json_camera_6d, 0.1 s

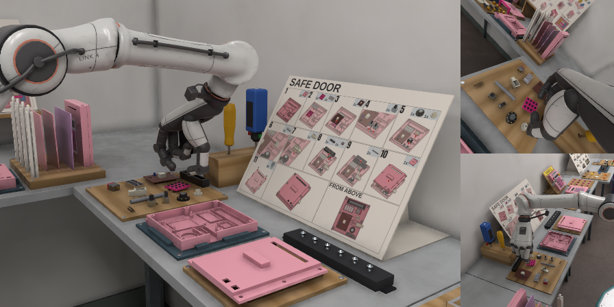R -110 47 1119, -2 97 24, -77 -17 62, 23, tips 24 35 155, 24 98 156, 9 62 106, -14 57 94, -30 56 84. Base. Camera 362, 1 -97 -25
{"arm": {"position": [-0.110, 0.047, 1.119], "rotation": [-0.640, 0.175, -0.748, -0.768, -0.165, 0.619], "gripper": 0.023, "thumb": [0.024, 0.035, 0.155], "index": [0.024, 0.098, 0.156], "middle": [0.009, 0.062, 0.106], "ring": [-0.014, 0.057, 0.094], "little": [-0.030, 0.056, 0.084]}, "base": [0.000, 0.000, 0.000]}

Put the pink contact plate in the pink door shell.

{"arm": {"position": [-0.111, 0.048, 1.119], "rotation": [-0.640, 0.175, -0.748, -0.768, -0.165, 0.619], "gripper": 0.024, "thumb": [0.024, 0.036, 0.155], "index": [0.024, 0.098, 0.156], "middle": [0.009, 0.062, 0.106], "ring": [-0.014, 0.057, 0.094], "little": [-0.030, 0.056, 0.085]}, "base": [0.000, 0.000, 0.000]}
